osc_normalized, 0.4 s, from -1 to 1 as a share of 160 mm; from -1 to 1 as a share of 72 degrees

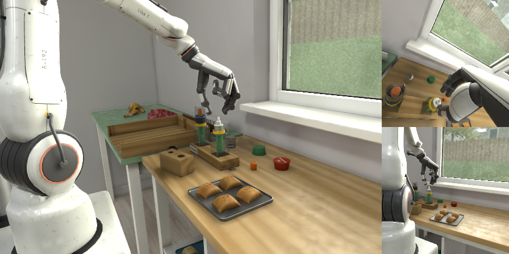R 579 225 1021, 0 1 -100, 94 -34 0, 34, tips 21 39 177, 33 96 178, 9 93 177, -14 60 81, -32 59 73. Base. Camera 128 -556 1192, 39 88 -25, 90 -42 -7

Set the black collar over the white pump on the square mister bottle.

[-0.220, 0.355, 0.167, 0.001, -0.004, 0.102, 0.30, -0.001, -0.045, -0.006, 0.000, 0.027, 0.000, 0.000, 0.046, 0.002, 0.001, -0.014, 0.051, 0.005, -0.009, 0.051, 0.000, 0.000, 0.000]
